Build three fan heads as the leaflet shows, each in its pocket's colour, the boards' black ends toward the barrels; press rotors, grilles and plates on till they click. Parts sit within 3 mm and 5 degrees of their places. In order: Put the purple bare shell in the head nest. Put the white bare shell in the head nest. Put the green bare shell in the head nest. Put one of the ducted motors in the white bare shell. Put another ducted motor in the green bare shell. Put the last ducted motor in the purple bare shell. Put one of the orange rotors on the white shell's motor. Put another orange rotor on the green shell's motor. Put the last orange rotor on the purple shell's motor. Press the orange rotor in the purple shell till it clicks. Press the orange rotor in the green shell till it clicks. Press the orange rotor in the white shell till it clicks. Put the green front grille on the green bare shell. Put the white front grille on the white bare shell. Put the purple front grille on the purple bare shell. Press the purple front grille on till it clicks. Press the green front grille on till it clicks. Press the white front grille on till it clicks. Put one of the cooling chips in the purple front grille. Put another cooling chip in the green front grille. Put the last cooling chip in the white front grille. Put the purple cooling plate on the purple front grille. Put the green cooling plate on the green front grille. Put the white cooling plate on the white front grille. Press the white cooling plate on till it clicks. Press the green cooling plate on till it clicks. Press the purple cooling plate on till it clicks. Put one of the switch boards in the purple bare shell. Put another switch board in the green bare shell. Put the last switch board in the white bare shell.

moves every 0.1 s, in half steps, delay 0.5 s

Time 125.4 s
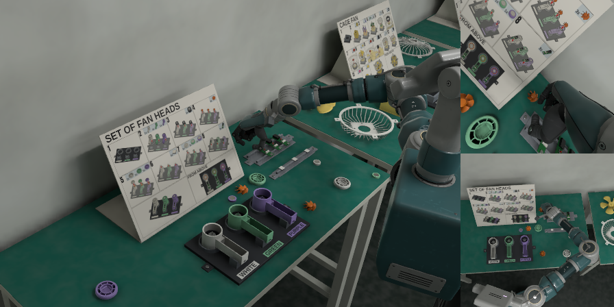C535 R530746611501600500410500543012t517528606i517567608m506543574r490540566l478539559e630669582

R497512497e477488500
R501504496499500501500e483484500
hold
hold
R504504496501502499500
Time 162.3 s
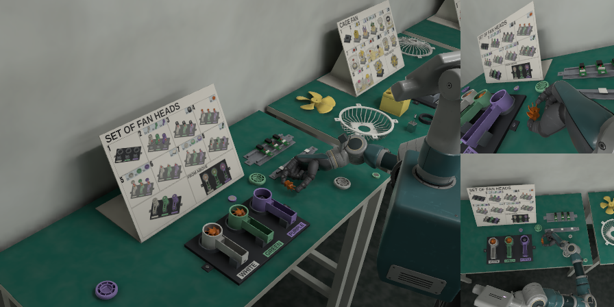C535 R563753573448555434421499561022t515521625i514572625m506544567r490542559l478540554e673719541

R500498500
hold
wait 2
R497506494499500499500e494512494
R496512490e492520489
R496514490e490520487
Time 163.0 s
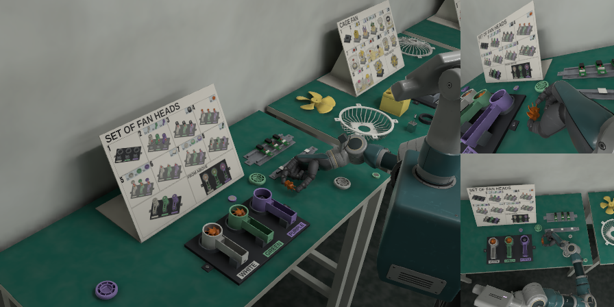C535 R563753574448555434421499561022t515521624i515572625m506544568r490542560l479540555e672719541

R500508494e493514490
R503504500
R503502503
R504500504
R504500504
R504500504
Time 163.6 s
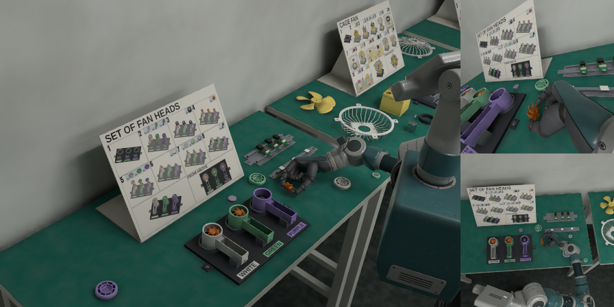C535 R562754573449555434421500561022t515521624i515572625m506544568r490542560l479540555e671722540

R504500504e504490510
R504500504e507484513
R504500504e506484511
R503500503
R503502503
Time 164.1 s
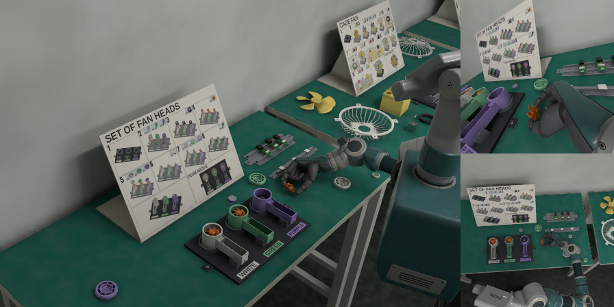C535 R563755574449555434421500561022t515521624i515572625m506544568r490542560l479540555e671723539

R504502504
R504502504
R504502504503500497500
R504504501504500496500
R503502500504500496500
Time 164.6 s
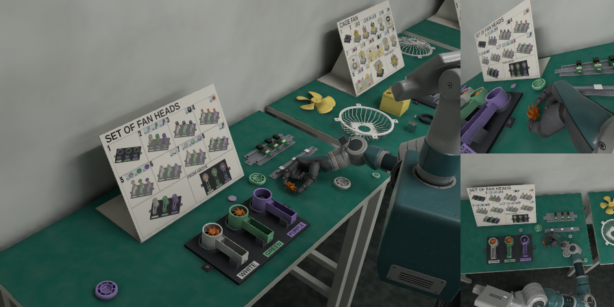C535 R564755575449555434421500561022t515521624i515572625m506544568r490542560l479540555e672720541

hold
R499500499t499505499i501495499m500500499r500500499l500500499
Rt499504500
Ri500496500
R499498499504500496500
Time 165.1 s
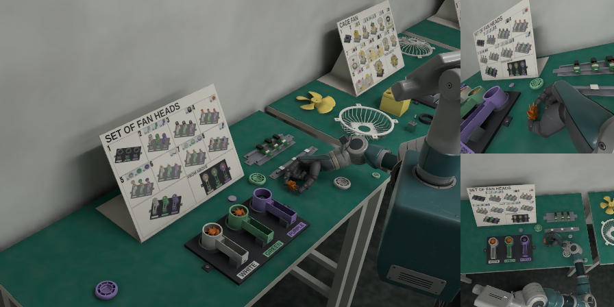C535 R565756577450557435421500561021t515521624i515572625m506544568r490542560l479540555e672719542

R497498497510500493500
R499496496517500489500t500506499i500495499
R499496496520500483500
R499496496524500479500
R496498496527500479500
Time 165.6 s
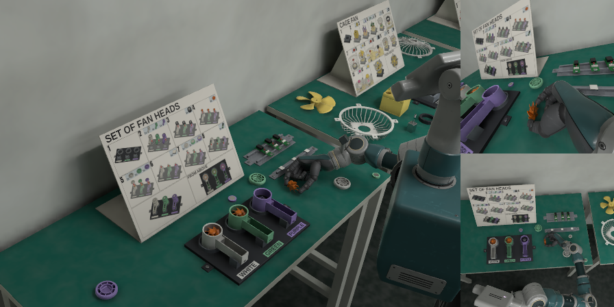C535 R566756577450558436421500561021t515521624i516571625m506544567r490542560l479540554e672719542

R497498494527500479500
R497496494527500479500i501494499e503460525
R497498494527500479500
R496498493527500479500
R496498493526500480500
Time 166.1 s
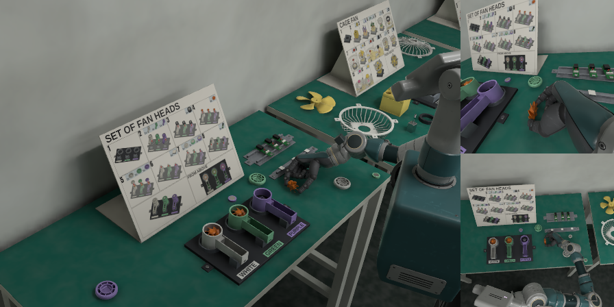C535 R566756577457570443421501561020t514522624i515571625m506544567r490542560l479540554e675711547

R497498494524500482500
R499500496521500485500e490498510
R497500497517500486500
Ri500497500
R500500497504500496500
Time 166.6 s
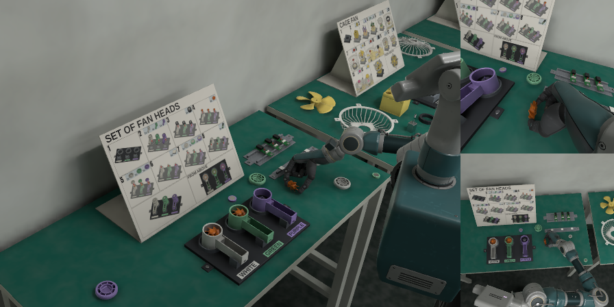C535 R566756577473589464421501562019t514523624i515570625m506544567r490542560l479540554e676700553

R500500497
Ri501496499
R499500499499500501500
R501498499497500503500
R503498500494500506500
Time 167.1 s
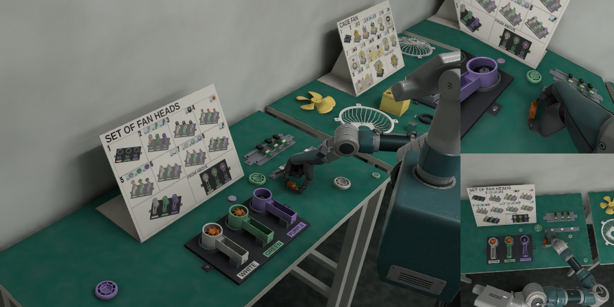C535 R566756577485597479421501562019t514523624i515570625m506544567r490542560l479540554e674699556

R503498503487500510500
R503498503482500513500e510502490
R504500504477500517500
R504502504476500521500
R506502506474500523500
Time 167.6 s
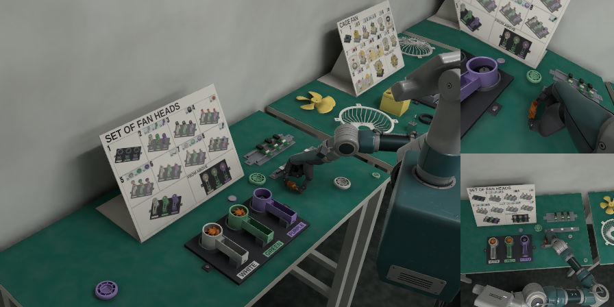C535 R566756577485597479421501562018t514523624i515570625m506544567r490542560l479540554e674699556

R507504507473500521500
R506504506473502521500
R503504506473502521500t502504500m500500501r500500501l500500501
R504504504474500520500
R504504504477500520500
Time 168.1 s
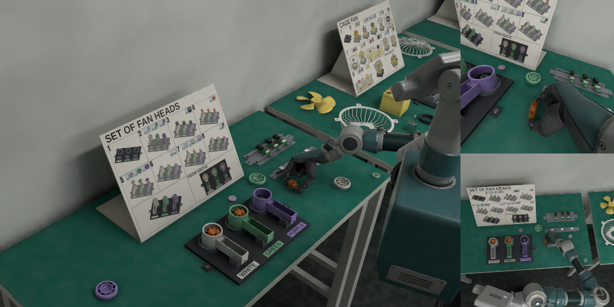C535 R566756578473589464421501561018t514523624i515570625m506544567r490542560l479540554e676699554

R504504501480500517500
R503504500484500513500
R500502500490500507500
hold
Rt499504499
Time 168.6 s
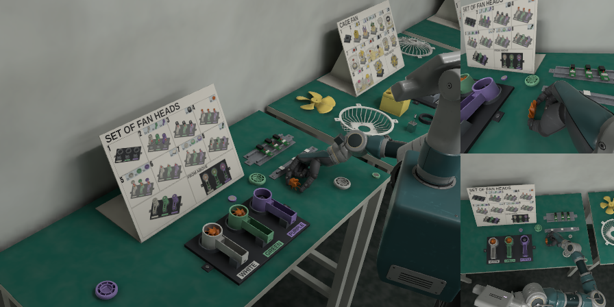C535 R567757579459574447422501562019t515523624i515570625m506544567r490542560l479540554e676707549

hold
Rt499506498i500494499m500500499r500500499l500500499
R500500497499500501500t500507499i500493499r500500498
R501498499496500504500t501507499m500501498l500501498
R503496500490500507500r499501498
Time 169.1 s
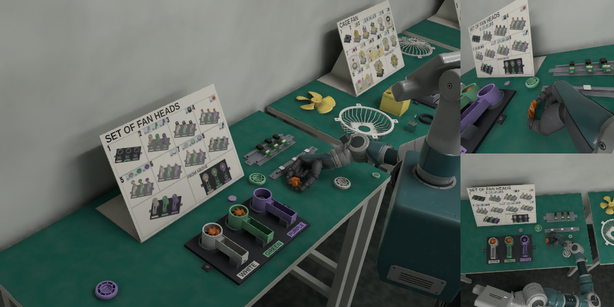C535 R567757579451561437422500562019t516523625i515570625m506544568r490542561l479540555e674714545

R503498500486500508500m500500498
R503500500484502510500
R503500500486502511500
R501502499490500507500
hold
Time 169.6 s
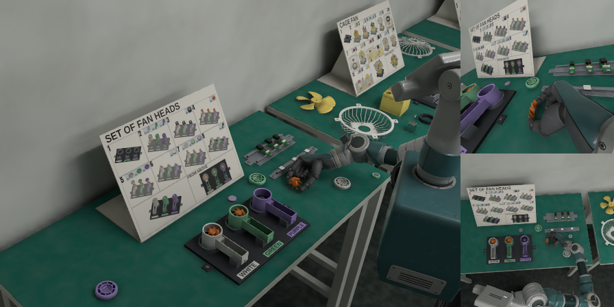C535 R567757579451560437421500562018t515524624i515570625m506544567r490542559l479540554e674715545

hold
R500502497t500505499i501495499
R500498497500500500500t500502500i500498500
Rt500499500i500501500
Rt500499500i500501500
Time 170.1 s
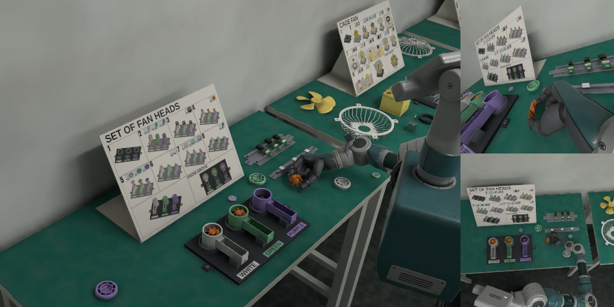C535 R568755580446549432422500562018t515524624i515570625m506544565r490543558l479541552e672719543

Rt500498500i500502500
Rt500498500i500502500
Rt500494500i500505500m500500502r500499501l500499501
Rt500491500i500508500m500499505r500500502l500499502
Rm500500506r501497504l501497504
Rm500500506r501497504l501499507
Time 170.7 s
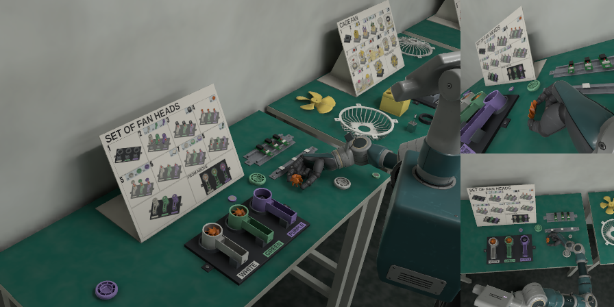C535 R568755580446549432422500562020t515522624i515571625m506544565r490543558l479541552e672719543

Rm500500504r500498504l500499507
Rm500500503l500501506
R499500499r500500502l500501504
R499492499r500501501
R499484499r500501501
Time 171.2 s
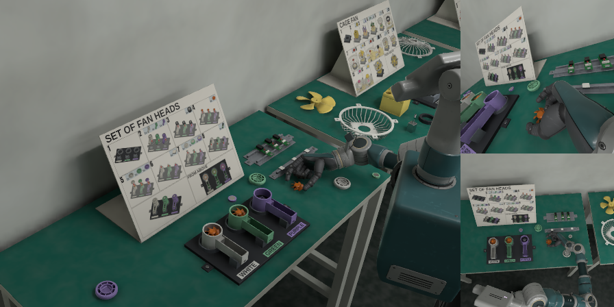C535 R568755580446549432422500562032t515514625i515580625m506543569r490541560l479539554e672719543

R499474499503500497500
R499470496510500493500l500500499
R499474496521500482500l500500498
R499484496531502472500
R497490497540502463500l500500498e521418538
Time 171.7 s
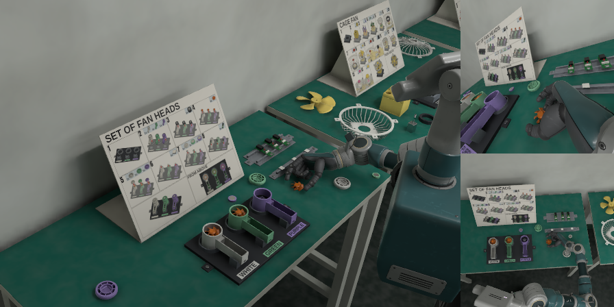C535 R568754580446549432422500562035t515512624i514580625m506544574r490539565l479539562e673718543

R497492494545502461500e511410542
R496494493551500458500e501412544
R496496490551500458500e491432540
R496496493550502459500e480456537
R496498496547502462500e470460541
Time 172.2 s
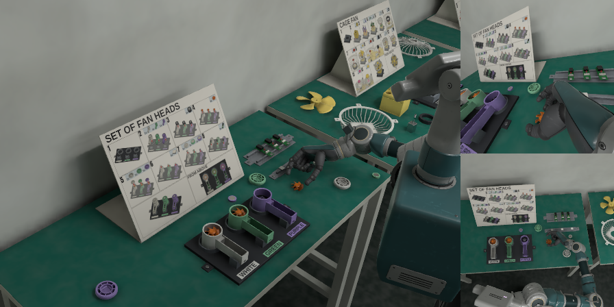C535 R568749580450560437422501563035t515512624i515580625m506544574r490540566l479539561e677708547

R496500496540502469500e466456542
R497504497531502475500e466458539
R497506497521502482500
R500506497514500489500e477478520
R500504497
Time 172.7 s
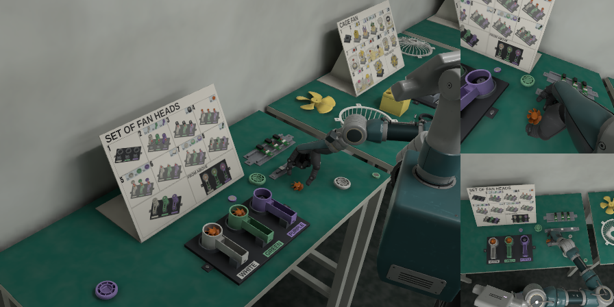C535 R569749580477593470423502564035t515512624i515581625m506544574r490540566l479539560e677690557

hold
hold
hold
Rt500499500i500502500
Rt500494501i500508501
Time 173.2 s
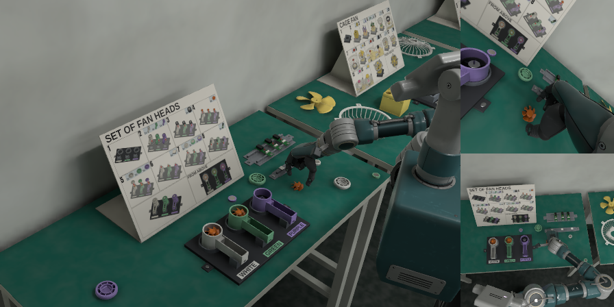C535 R569750581500600499424501565035t515512624i515581625m506544574r490540566l479539560e669681566

Rt500486501i500516501
Rt501480499i501518499
Rt501483498i501515497
hold
Rt500496499
hold
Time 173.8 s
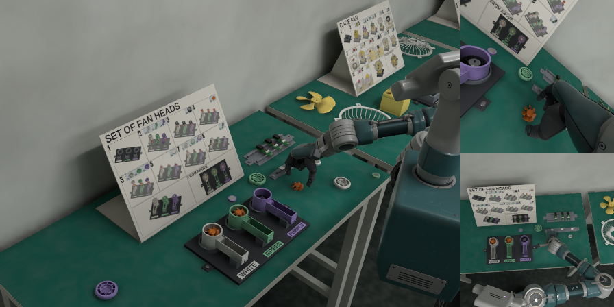C535 R569750581501600500424501565038t514510625i514584626m506544574r490540566l479539560e668680566

hold
R501502501t500505501i500494501
R500506506t500510501i500489501e496490504
R500510506t500512501i500488501e493484507
R499510501t500511499i500492498
R499506499t500511493i500491490
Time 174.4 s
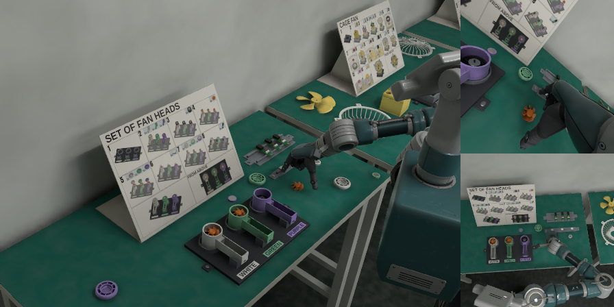C535 R569750581501600500424501565071t515488623i515605624m506544574r490540566l479539560e668680566

Rt500512485i500489482
Rt501510485i501490485
Rt501509489i501490492
Rt501511495i501489498
Ri501495500
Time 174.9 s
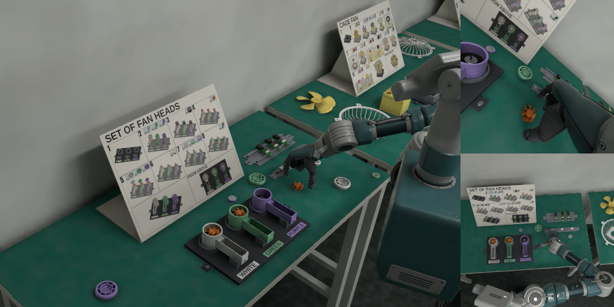C535 R569752582501600500424501565050t515501624i515590625m506544574r490540566l479539560e667678567

Rt500503499i501495500
R500502497
R500510497t500499500
R500518497t501503500e490492507
R500524497503500500500e486484511
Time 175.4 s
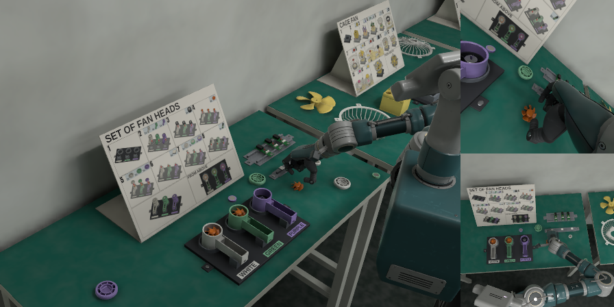C535 R569752582501600500424501565020t517521607i517570608m506544574r490540566l479539560e667678567

R500526497t500501500
R500520497t499501500i500497499m500500499l500500499
R499514499t500502500i499500500m500500501l500499500
Ri500498499m499500500
Ri500501500m500500501
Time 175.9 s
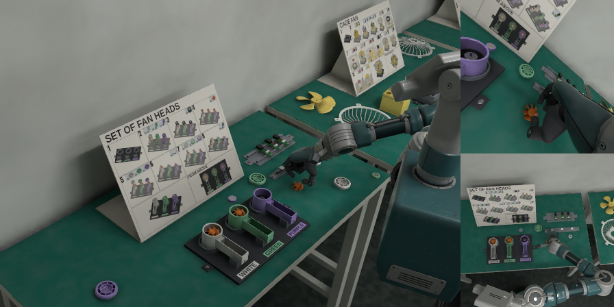C535 R569755582501600500424501565015t517525606i518567608m506544574r490540566l479539560e666677568

hold
hold
Rt500503501i500497501
Rt500505501i500496501
hold
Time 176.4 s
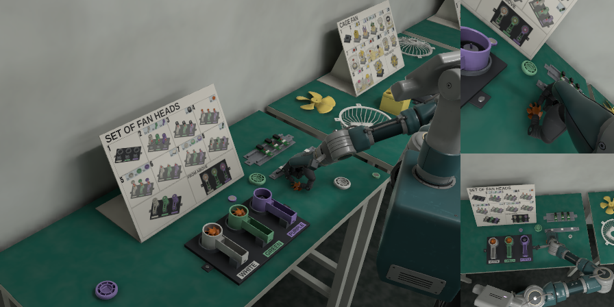C535 R569759582500600501424500565012t517527606i518565607m506543574r490540566l478539560e663676570

Ri500495500
Rt500502499i500495500
Rt500497499i501495500
Ri501495500
Rt500497500i500495500
Rt500502500i500499500m500500499
Rt500505499i500499498m500500497r500500498l501501498
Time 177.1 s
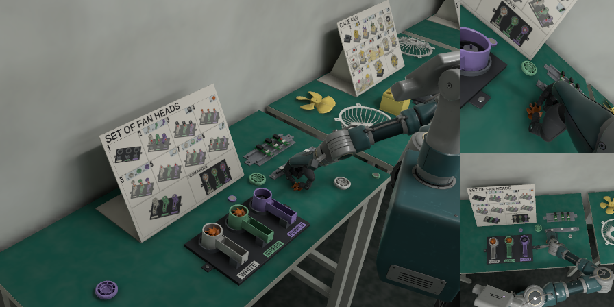C535 R569759582500600501424500565006t517532607i518562608m506543574r490540566l478539560e664676570

R501498496r500500497e497490503
R500492497i501497498m500500497r500500497l501500497
R499484496t501501499m500500497r500500497l500500497
R494470491t500500499i500497499m500500497r500500497
R486464483m500500497r500501498l500501498
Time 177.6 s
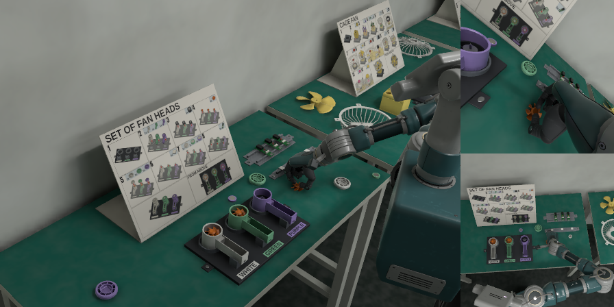C535 R569759582500600501424500565005t517529606i519556608m506543574r490540566l478539560e663676570

R475460472
R465458462
R455456452
R445454442
R437452433
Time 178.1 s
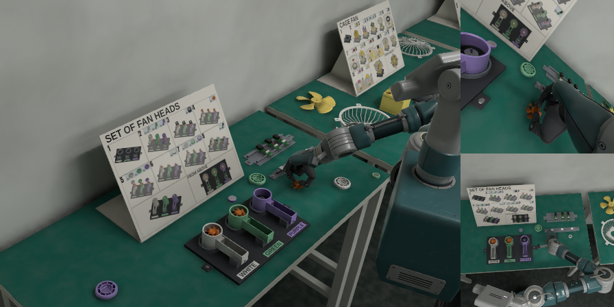C535 R569757582500600501424500565004t518532607i519558608m507544570r490540562l479539556e664674570

R432450429
R431456428
R435470432t500502499i501496498m500500501
R448494445m500501500
R463514460r499501499
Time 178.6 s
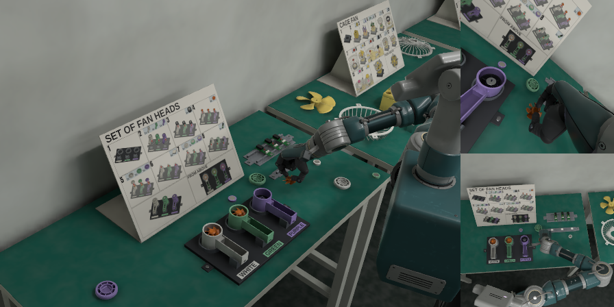C535 R559745572500600501424500565004t518531606i518557608m507544567r490541560l479540554e656673574

R482522479m500500499
R496520490
Rm500500501
Rr500500501
R500500497
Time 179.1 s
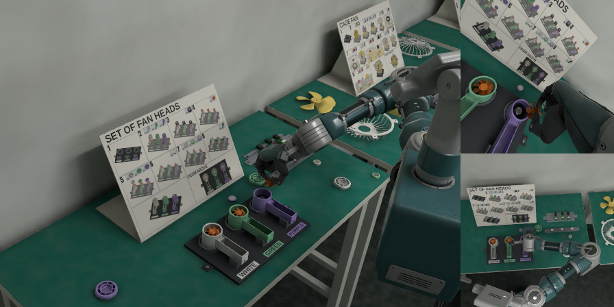C535 R542737556500600501424499565004t518532607i519557608m507544568r490541560l479540554e630669582

hold
hold
R503502500501500501500
R501506501503500503500
R501514501503500503500
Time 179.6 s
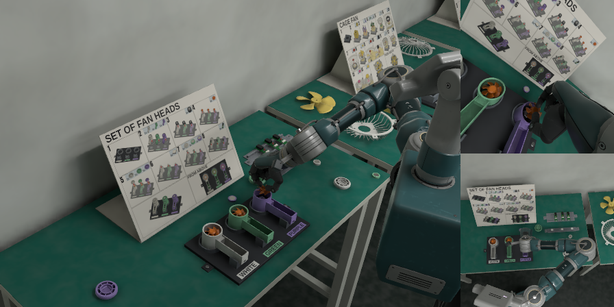C535 R540740553500600501424499565004t518532607i519558608m507544568r490541560l479540554e625669582

R500520500504500501500
R501522499
R500520497
R500514497
R500510497e496496501
hold
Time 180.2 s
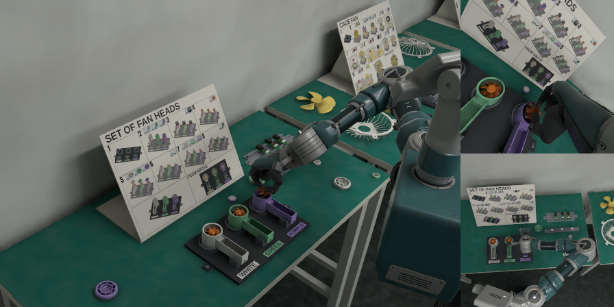C535 R540742554499600502424498565004t518532607i519558608m507544568r490541560l479540554e625670582

R501502499
hold
hold
Rt499501499i500498499
Rt500501500i500499500
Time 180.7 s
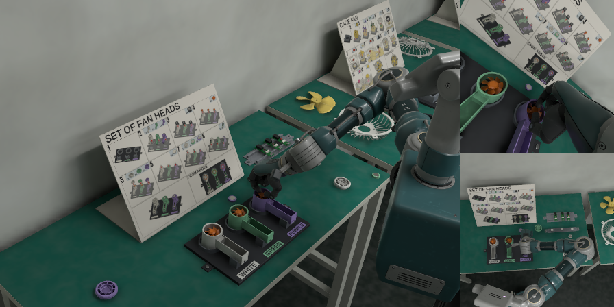C535 R540747554499600504424497565004t518532607i519558608m507544568r490541560l479540554e623671583

Rt500499500i500501500
Rt500498500i500502500
Rt500497501i500503500
Rt500496501i500503500
Rt500494501i499508500m500500502r500500501l500500501
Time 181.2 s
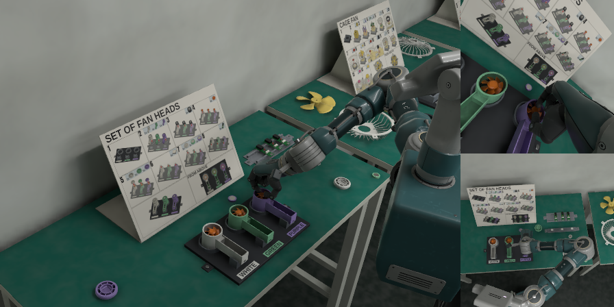C535 R540747554499600504424497565004t518532607i518558608m507544568r490541560l479540554e622670583

Rt499493500m500499504r500500502l500499502
Ri498507500m500499504l501498503
Rt499495501i499506501m500500503r500500502l501499503
R503500497t500501501i500501501m500500503r500499504l500500503
R503492497t500501500i501497500m500500501r500499503
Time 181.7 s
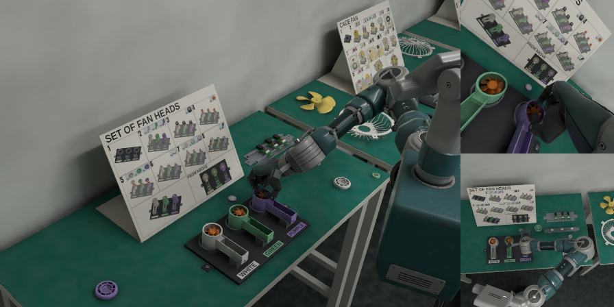C535 R540747554499600504424497565006t518531606i519560608m507544568r490541560l479540554e622670582

R503480497t500506498i501492497m500500498r500500499l500501499
R503466494497500500500t501510496i502489495m500500497r500500497l501500497
R506458492496500499500t500500501i499502501m499500500r500499500l501500500
R504462493497500497500t500497502m500500502r500500502l500500502
R503474494497500497500m500500502r500500502l500500502
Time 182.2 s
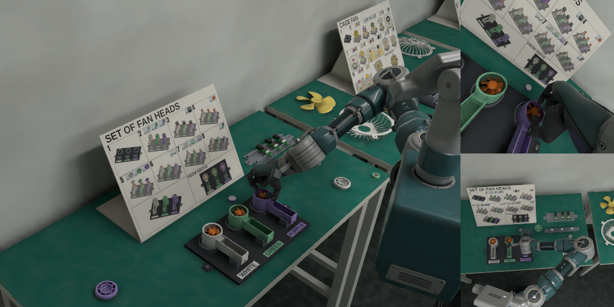C535 R540746554499600504424497565015t517525606i517568607m507544573r490541564l479539558e623670582

R501488496r500500501l500500501
Rm500500501r500500501
hold
hold
Rt501500500i500501501
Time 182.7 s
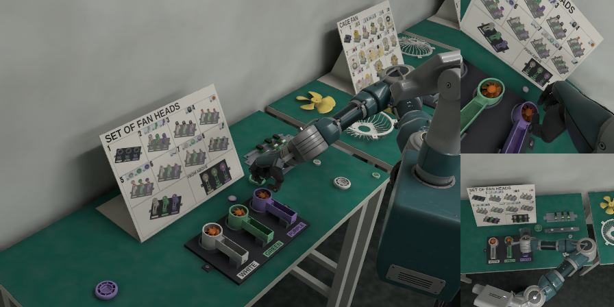C535 R541739553500600502424499565009t518530606i518564607m506543573r490540565l479539558e626669582

Rt518509503i499509507m499500509r500500502
Rt538527498i500540509m498518539r499503524l500499509
Rt544544486i502565495m497566549r495536552l495512534
Rt528554472i509560483m499598521r493589538l486551542
Rt500551468i509535480m500587485r494593506l480579516
Rt488533478i507512489r497563479l485566490
Rt490514490i502502498m500510492r500514491l495527487
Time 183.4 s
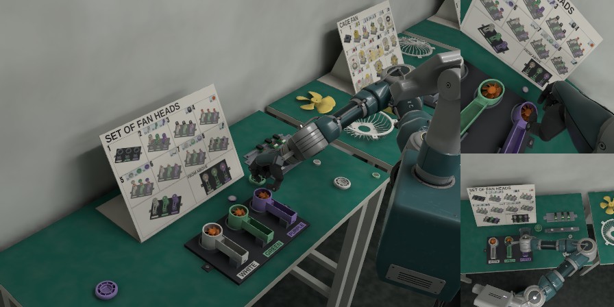C535 R541738553500600501424500565010t529533609i517573613m506543581r490540568l479539560e626668582

Rt497499502i496485514m500487510r500498501l500508493
Rt498483511i491454529m499444521r502469516l502491507
Rt489469514i491424526m501407495r505424504l508455514
Rt477458506i497424510m502416461r506414470l516426491
Rt469459495i501454499m502456455r505442448l515437462
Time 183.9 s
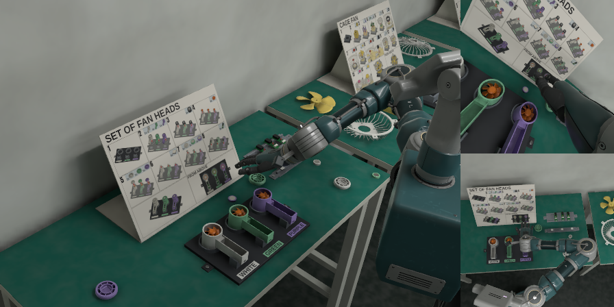C535 R541738553500600501424500565029t559602574i526642598m504651605r482640603l459616591e626668582

Rm501489475r502481460
Rt488487497i500497499m501498493l504496480
Rt495497498i500497499m500500494r500500495l500499494
Rt498498499m500500495l500501496
R501506499t498498498i500498499
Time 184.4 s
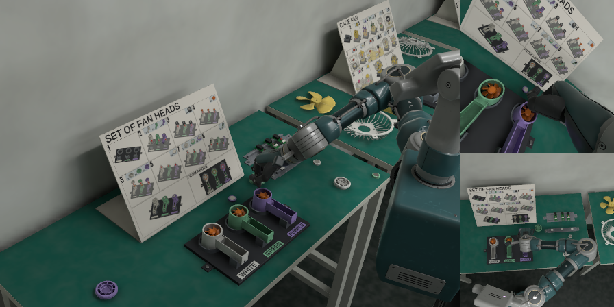C535 R541738553501600501424500565000t544573588i516567629m505555604r488559607l461565602e626668582

R501512499t499499499
R500516497
R500518497i500498500
R500518497
R503518497i500499500
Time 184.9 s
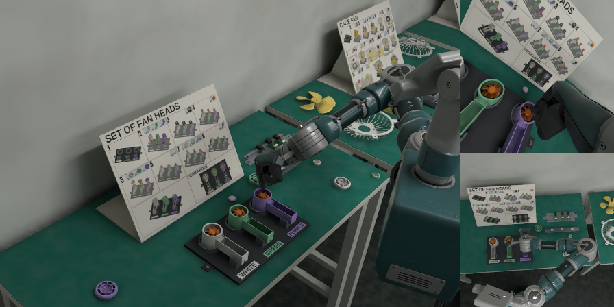C535 R541738553500600501424500565000t522545581i517549625m506544575r490540566l478539560e626668582

R503516497i500501500
R503518497
R503522497
R503524497i499505502
Ri499507502
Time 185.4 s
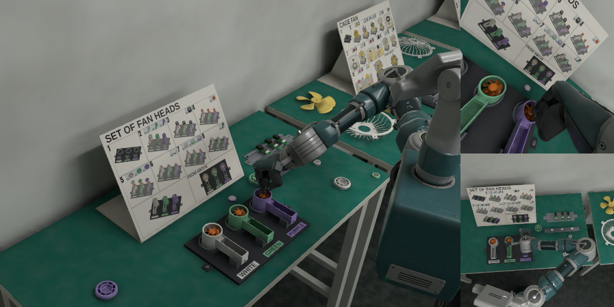C535 R541742553501600500424500565000t521544580i517547624m506544574r490540566l478539560e625670582

R504524496
hold
Ri498509503
R504520496i498510503
R504514496
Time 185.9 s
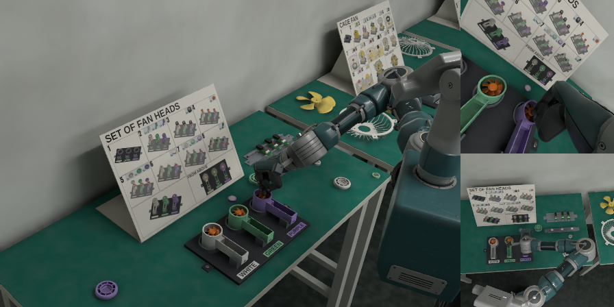C535 R540743553499600501424498565000t521543580i518543623m506544574r490540566l478539560e625670582

R503502494i499508502
R500484494
R492468486i499508502
R473466465i499504501e455480500
R456476442i500502501
R444490429i500501500
R442500428i500499500
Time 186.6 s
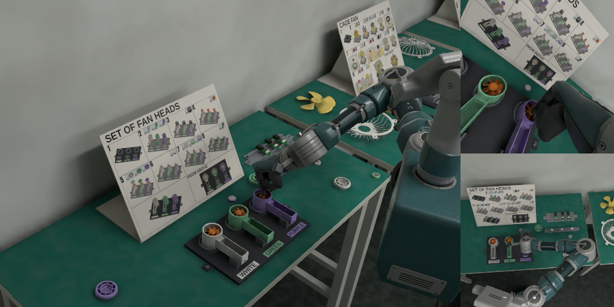C535 R541743553500600500424500565000t521544580i518545624m506544574r490540566l478539560e625670582

R449508435i500499500
R462514450e424498480
R479522470e456506487
R492524486e482510496
R501524496
